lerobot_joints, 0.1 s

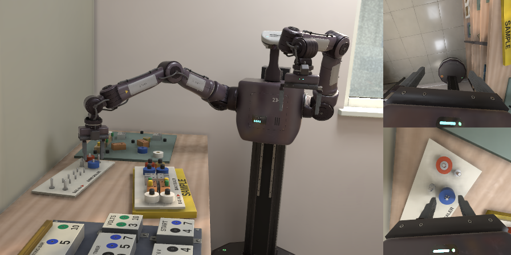R joints -55 143 -17 50 -13 67 -92, 537 -631 60, 0 0 -100, -64 77 0, 55. L joints 157 5 -143 76 -84 72 130, 493 136 319, 0 0 -100, 0 -100 0, 110. Torso joints 612. Base. Camera 1984 175 560, -94 -26 -22, -28 96 5
{"right_j1.pos": -55.0, "right_j2.pos": 143.2, "right_j3.pos": -16.7, "right_j4.pos": 50.1, "right_j5.pos": -13.0, "right_j6.pos": 66.7, "right_j7.pos": -91.7, "right_grip.pos": 50, "left_j1.pos": 156.8, "left_j2.pos": 5.3, "left_j3.pos": -142.6, "left_j4.pos": 75.9, "left_j5.pos": -83.9, "left_j6.pos": 71.9, "left_j7.pos": 130.2, "left_grip.pos": 100, "t1.pos": 612.1, "forward.pos": 0.0, "left.pos": 0.0, "turn_left.pos": 0.0}

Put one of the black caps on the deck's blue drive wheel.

{"right_j1.pos": -48.9, "right_j2.pos": 143.5, "right_j3.pos": -21.4, "right_j4.pos": 53.6, "right_j5.pos": -13.0, "right_j6.pos": 68.0, "right_j7.pos": -94.2, "right_grip.pos": 46, "left_j1.pos": 156.9, "left_j2.pos": 5.3, "left_j3.pos": -142.5, "left_j4.pos": 76.0, "left_j5.pos": -83.9, "left_j6.pos": 71.9, "left_j7.pos": 130.2, "left_grip.pos": 100, "t1.pos": 612.2, "forward.pos": 0.0, "left.pos": -0.1, "turn_left.pos": 0.0}
